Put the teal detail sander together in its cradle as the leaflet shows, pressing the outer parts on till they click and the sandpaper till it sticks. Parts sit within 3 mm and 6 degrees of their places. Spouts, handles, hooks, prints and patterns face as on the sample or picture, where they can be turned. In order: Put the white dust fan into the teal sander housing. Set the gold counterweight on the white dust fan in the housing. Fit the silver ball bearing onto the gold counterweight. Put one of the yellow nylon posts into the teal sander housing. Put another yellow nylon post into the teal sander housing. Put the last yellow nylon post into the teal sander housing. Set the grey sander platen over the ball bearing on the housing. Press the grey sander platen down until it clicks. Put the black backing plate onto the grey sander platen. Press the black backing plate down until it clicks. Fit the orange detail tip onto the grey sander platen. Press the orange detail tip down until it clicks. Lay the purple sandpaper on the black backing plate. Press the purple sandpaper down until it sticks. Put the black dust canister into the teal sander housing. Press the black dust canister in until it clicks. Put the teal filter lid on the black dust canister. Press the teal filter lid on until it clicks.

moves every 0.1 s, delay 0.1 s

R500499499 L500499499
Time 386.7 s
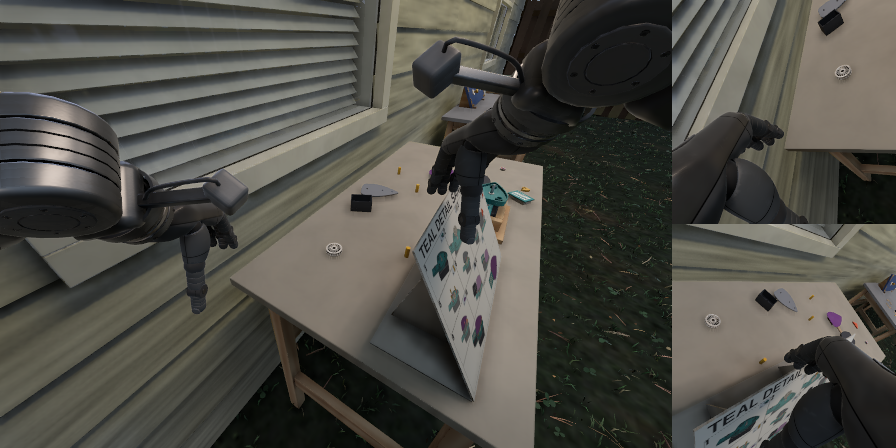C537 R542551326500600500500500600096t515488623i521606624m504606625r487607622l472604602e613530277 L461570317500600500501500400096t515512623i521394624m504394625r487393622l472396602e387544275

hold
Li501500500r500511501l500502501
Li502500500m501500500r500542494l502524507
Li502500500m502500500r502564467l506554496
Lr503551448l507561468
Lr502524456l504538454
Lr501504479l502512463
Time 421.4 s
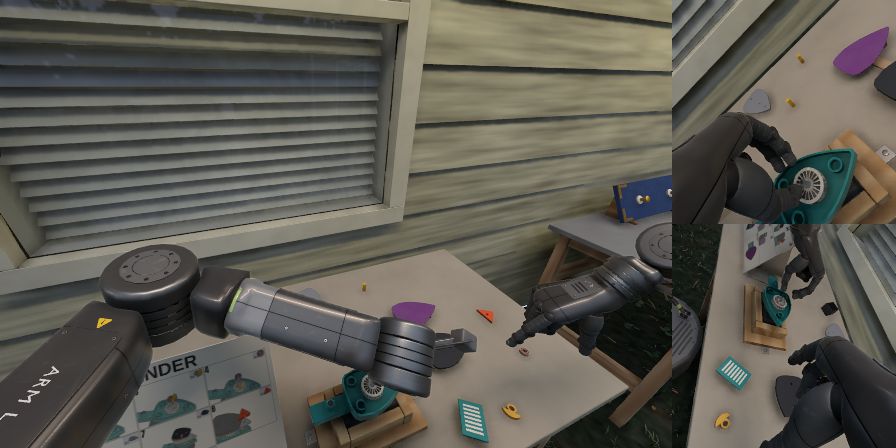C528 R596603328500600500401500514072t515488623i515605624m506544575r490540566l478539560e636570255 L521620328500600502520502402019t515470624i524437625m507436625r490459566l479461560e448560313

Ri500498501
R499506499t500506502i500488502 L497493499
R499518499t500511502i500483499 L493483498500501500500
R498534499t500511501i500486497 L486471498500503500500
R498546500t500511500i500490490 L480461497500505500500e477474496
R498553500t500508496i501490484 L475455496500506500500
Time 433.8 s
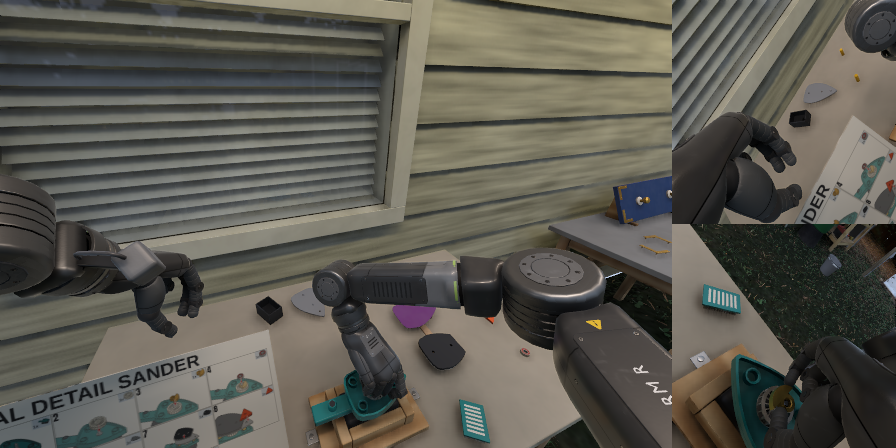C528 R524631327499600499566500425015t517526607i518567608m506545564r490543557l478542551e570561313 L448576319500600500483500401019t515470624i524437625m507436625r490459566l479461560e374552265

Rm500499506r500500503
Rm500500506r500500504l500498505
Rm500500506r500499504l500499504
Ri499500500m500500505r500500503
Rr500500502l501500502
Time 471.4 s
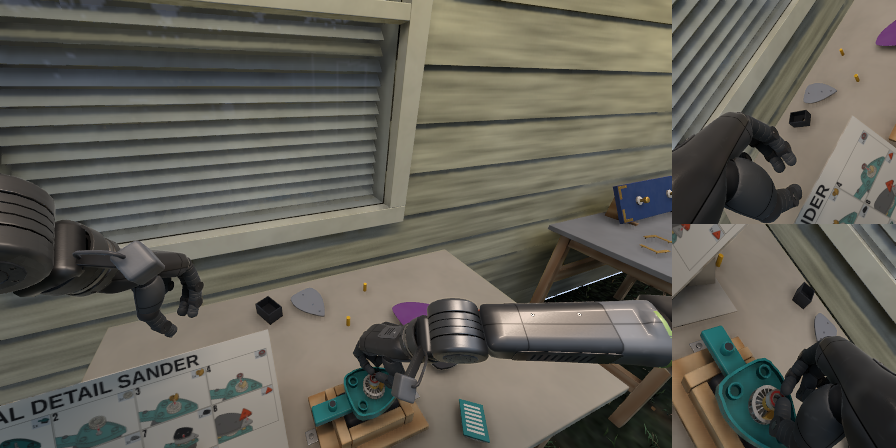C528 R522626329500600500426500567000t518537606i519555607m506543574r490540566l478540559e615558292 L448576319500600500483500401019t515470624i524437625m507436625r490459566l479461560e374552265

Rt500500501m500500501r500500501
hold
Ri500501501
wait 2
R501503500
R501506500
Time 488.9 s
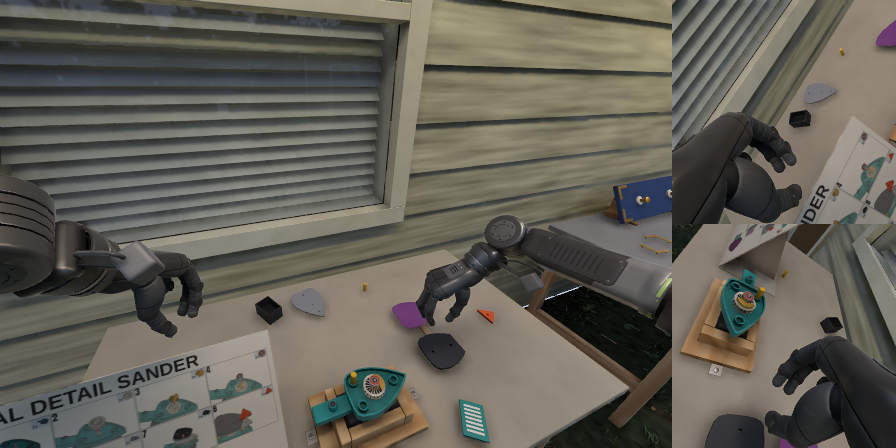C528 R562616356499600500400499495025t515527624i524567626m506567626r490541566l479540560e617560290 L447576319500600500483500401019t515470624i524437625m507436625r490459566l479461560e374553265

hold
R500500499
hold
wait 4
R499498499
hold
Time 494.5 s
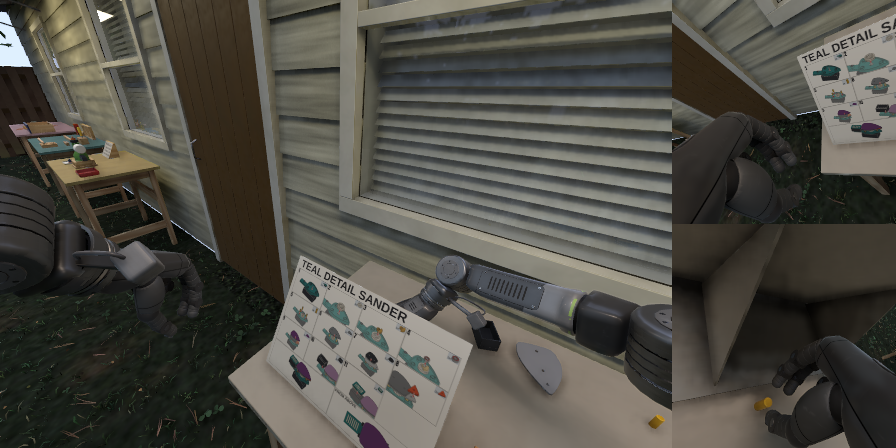C528 R544641355500600500402500483024t515528624i524566626m506566626r490541566l479540560e604572299 L448576319500600500483500401019t515470624i524437625m507436625r490459566l479461560e374553265

R501510499
R500513499
R500512499
R500511499501501500500
R500509499
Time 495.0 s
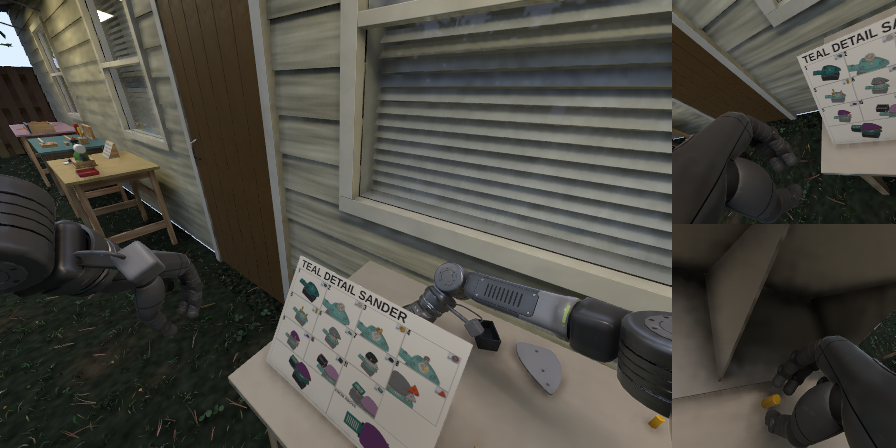C528 R544647355500600500402500483024t515528624i524566626m506566626r490541566l479540560e604575299 L448576319500600500483500401019t515470624i524437625m507436625r490459566l479461560e374553265

R500506499
hold
hold
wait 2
Rt500505500i500494500m500495500
R501498499
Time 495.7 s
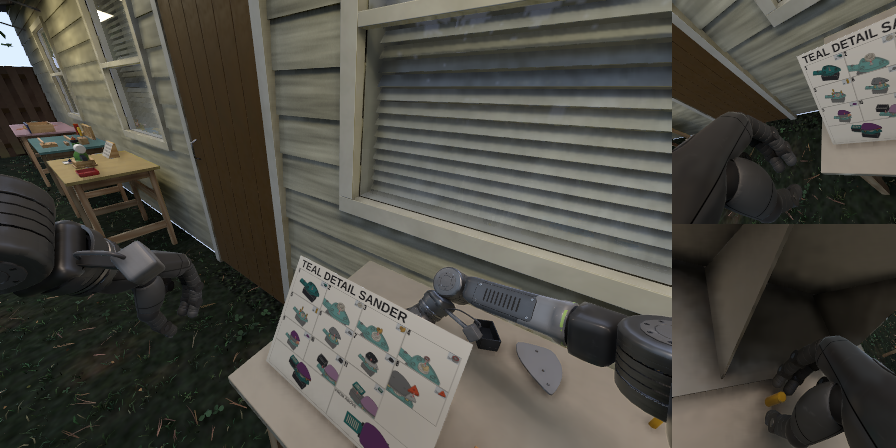C528 R544649355500600500401500483023t515528624i524566626m506566626r490541566l479540560e603577299 L448576319500600500483500401019t515470624i524437625m507436625r490459566l479461560e374553265

Rt500505500i500494500m500494500
Rt500505500i500493500m500494500
Rt500504500i500494500m500494500
Rt500505500i500493500m500494500
Rt500505500i500494500m500494500
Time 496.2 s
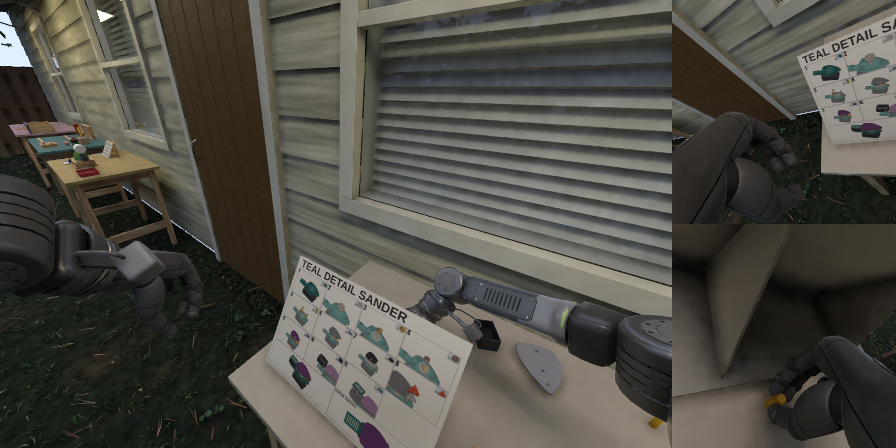C528 R544649355500600500401500483006t515535625i524556626m506557626r490541566l479540560e603576299 L448576319500600500483500401019t515470624i524437625m507436625r490459566l479461560e374553265

Rt500503499i499497499m500498499
Rt500509496i498496497m500496497r500500498l500500498
Rt501516494i498494497m500494496r500500497
Rt502517494i498493497m500493496l500500497
Rt502515495r500500497
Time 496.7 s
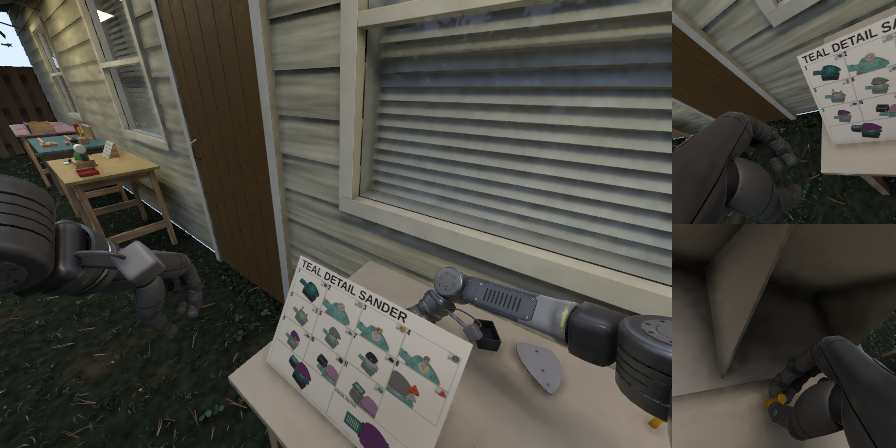C528 R544649355500600500401500483003t515537624i524554626m507555626r490541564l479540558e603576299 L448576319500600500483500401019t515470624i524437625m507436625r490459566l479461560e374553265

Rr500500497l501501498
Rt501514495m499492496l501501498
Rr500500497l501501498
R501498499
R504490498500499500500r500500497l500500498
R509479497500497500500
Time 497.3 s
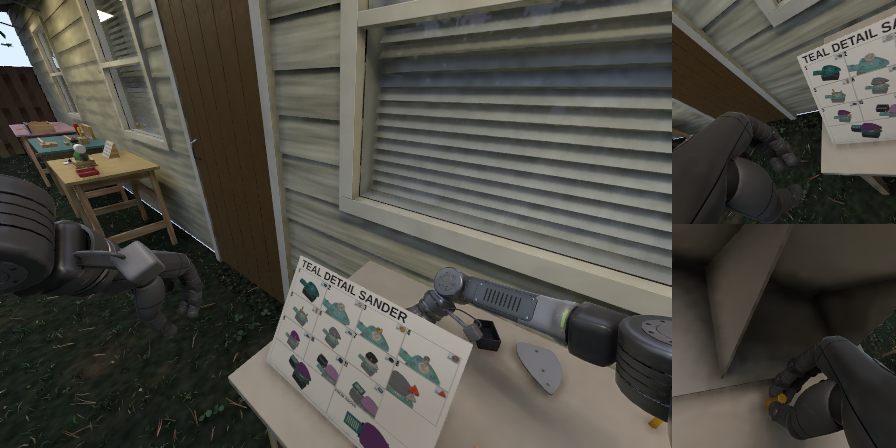C528 R544649355500600500401500483002t515537624i523554626m506555625r491541560l479541554e603576299 L448576319500600500483500401019t515470624i524437625m507436625r490459566l479461560e374553265

R519469494500494500500r499501497l500500498e513482493
R529465489500492500500e518480490
R536464481500490500500e525481482
R539467473500489500500r500501499l500501499e528484478
R539471467499489500500e529486473
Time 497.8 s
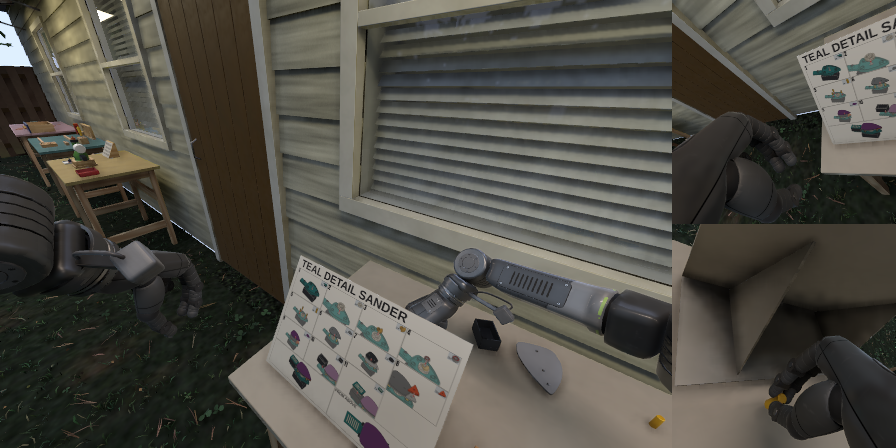C528 R555635351500600501404500473002t515537624i523554626m506555625r490541557l479541552e612568294 L448576318500600500483500401019t515470624i524437625m507436625r490459566l479461560e374553265

R538476462499489500500e529489470
R537478459500490500500e529490467
R536480457500490500500
R532480455499489500500
R526482452499488500500
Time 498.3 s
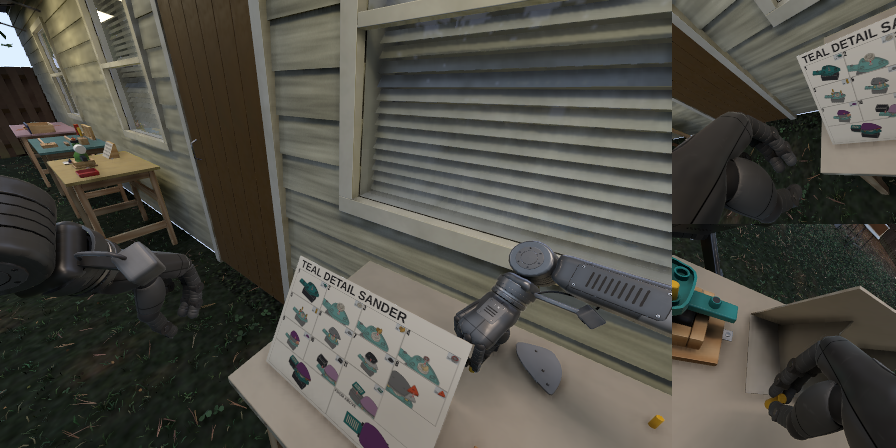C528 R574622332500600501411500455002t515537624i523554626m506555625r490542556l478542551e627563278 L447576319500600500483500401019t515470624i524437625m507436625r490459566l479461560e373553265

R517484448499487500500
R507488444499487500500
R495492444499487499500
R485495445500488499500
R478498447500488500500e507499479
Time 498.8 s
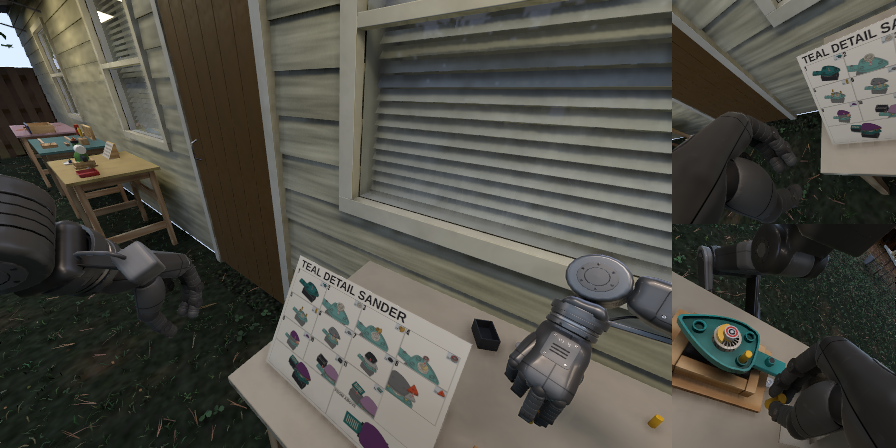C528 R581615305500600501423500437002t515537624i523554626m506555625r490542556l478542551e636562259 L447576319500600500483500401019t515470624i524437625m507436625r490459566l479461560e373553266

R476501450499490500500e505498484
R479507459499492500500
R485514471499494501500
R492520483499496501500
R496522493
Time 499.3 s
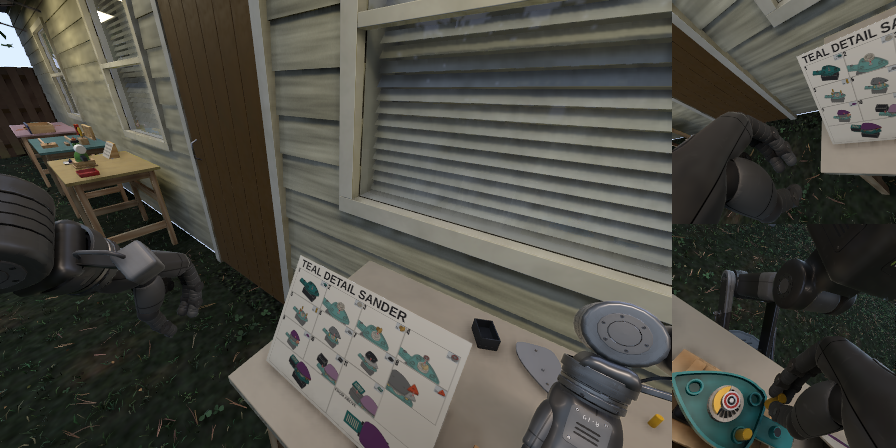C528 R571618283500600501434501425002t515537624i523554626m506555625r490542556l478542551e639562251 L447576319500600500483500401019t515470624i524437625m507436625r490459566l479461560e374553266

R499515498
hold
hold
hold
hold
hold
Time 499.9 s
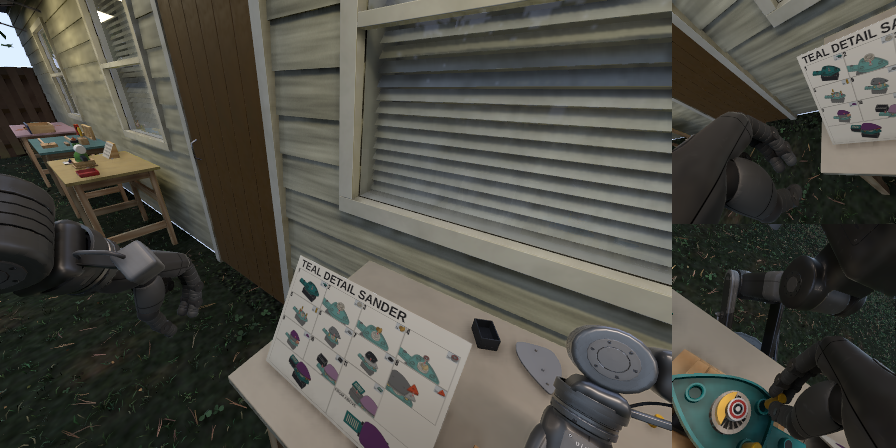C528 R571624281499600501435500424002t515537624i523554626m506555625r490542556l478542551e639564251 L447576319500600500483500401019t515470624i524437625m507436625r490459566l479461560e374553266

R499500502
hold
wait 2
R501501500499500500500
R503503500498500501500
hold
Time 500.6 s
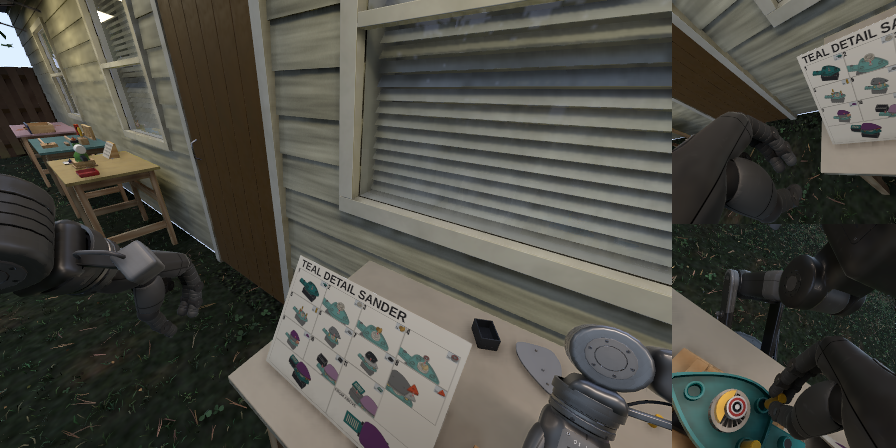C528 R570624281499600500435500424002t515537624i523554626m506555625r490542556l478542551e639564251 L447576319500600500483500401019t515470624i524437625m507436625r490459566l479461560e374553266

hold
hold
R499502500
R499505500499500500500
R500507501
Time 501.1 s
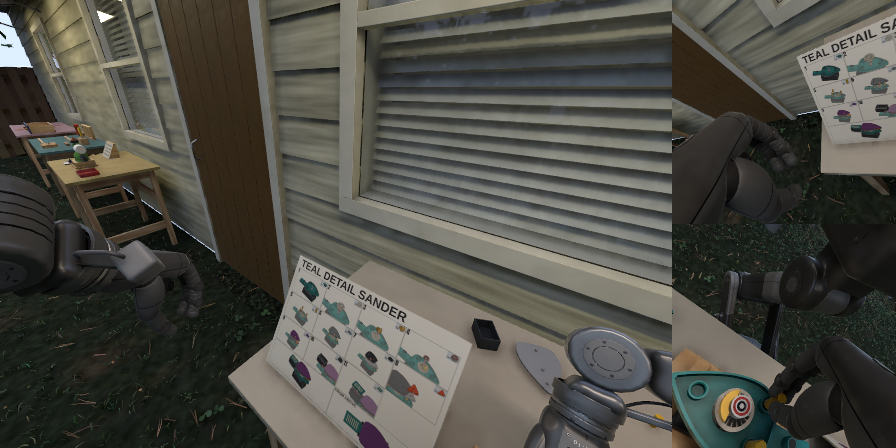C528 R571626281499600499435498424002t515537624i523554626m506555625r490542556l478542551e639564251 L447576319500600500483500401019t515470624i524437625m507436625r490459566l479461560e374553266

R500507501
R501509501
R501510501
R501509501
hold
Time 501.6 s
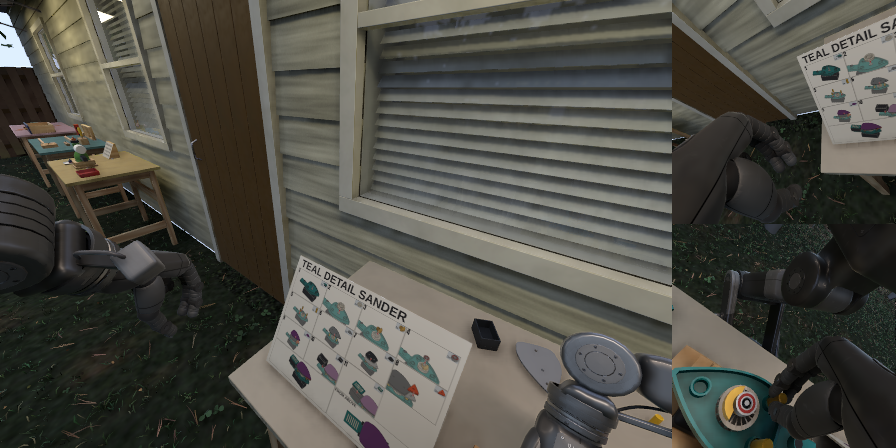C528 R571628282498600498435497424002t515537624i523553625m506555625r490542556l478542551e639565253 L448576319500600500483500401019t515470624i524437625m507436625r490459566l479461560e374553266

hold
R500503501500500500500t500507498i500497499m500496499
R500501500t500500501i500499500m500499500
R500500500t500499500i500501500m500501500
Rt500499500i499502500m500502500
R500501501t500499499i500503500m500503500
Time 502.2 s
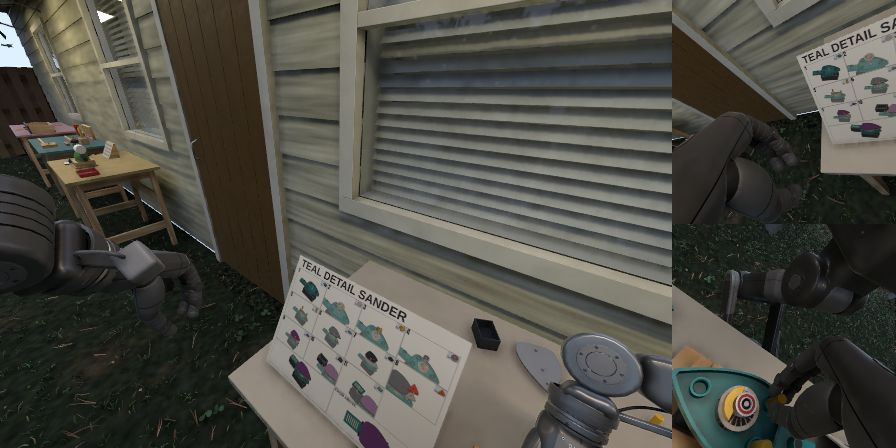C528 R571628281498600498435497424005t515535625i524554626m506555625r490542556l478542551e638565252 L447576319500600500483500401019t515470624i524437625m507436625r490459566l479461560e374553266

R500499501t500498500i500503500m500503500
R500491500t500491500i501513500m500510500r500499504l500498502
R500483500i500512499l501498503
R500479500t500495500i500508500r500497504l501498506
R499479500r500499505
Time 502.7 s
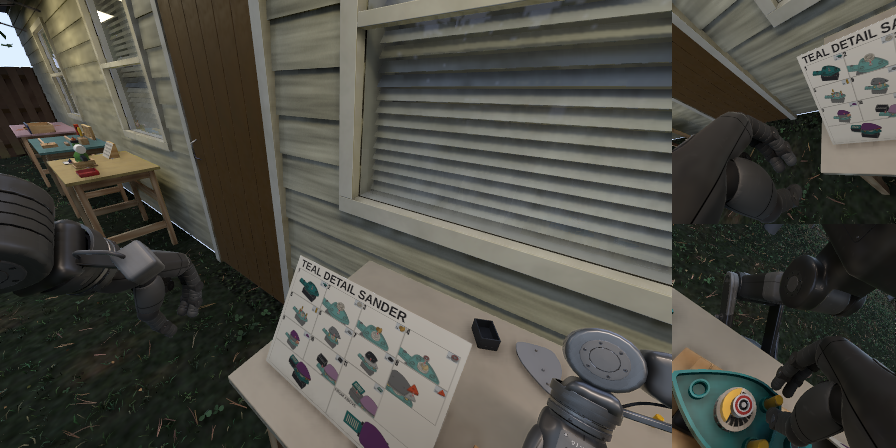C528 R571625281498600498435497424022t515528624i524565625m506565625r490541559l478540553e638564251 L447576319500600500483500401019t515470624i524437625m507436625r490459566l479461560e373553266

R499486500
R500495500i500499500r500501503l500500502
Rr500500502l500500502
R500500500r500500502
hold
